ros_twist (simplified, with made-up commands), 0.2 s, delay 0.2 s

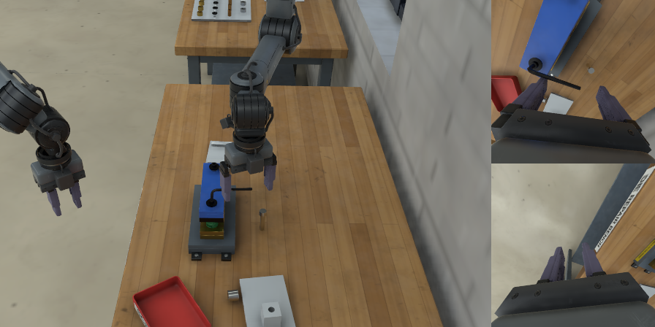R 360 -280 144, 0 0 -100, -45 89 0, 36. L 378 124 162, 0 0 -100, -24 97 0, 94. Base. Camera 1294 -39 963, -78 13 -62, 15 99 2

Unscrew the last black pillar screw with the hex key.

right_twist: {linear: {x: 0.000, y: 0.000, z: 0.000}, angular: {x: 0.00, y: 0.00, z: 0.00}}
right_gripper: {position: 0.036}
left_twist: {linear: {x: -0.056, y: -0.140, z: 0.000}, angular: {x: 0.00, y: -0.01, z: -0.46}}
left_gripper: {position: 0.094}
cmd_vel: {linear: {x: 0.000, y: 0.000}, angular: {z: 0.00}}
